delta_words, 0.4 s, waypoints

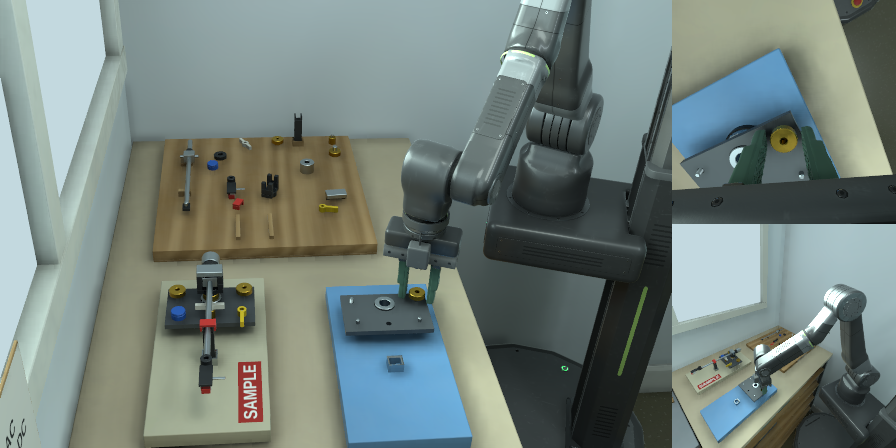R 160 816 1046, 0 100 1, 96 0 -27, 34. Base. Camera 888, 2 55 83, 100 -4 0

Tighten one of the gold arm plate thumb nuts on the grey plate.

R down 1 ccw 19 close 1 B500500500
